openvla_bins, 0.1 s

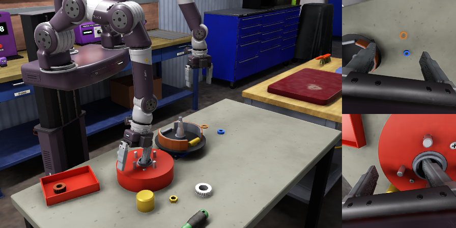R -131 174 1108, -21 96 19, 68 1 73, 94. L 126 -143 1460, 1 92 40, 91 -18 38, 94. Base. Camera 668, -1 -92 -40

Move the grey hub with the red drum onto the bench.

128 130 129 128 128 128 255 128 128 128 128 128 128 254 128 128 128
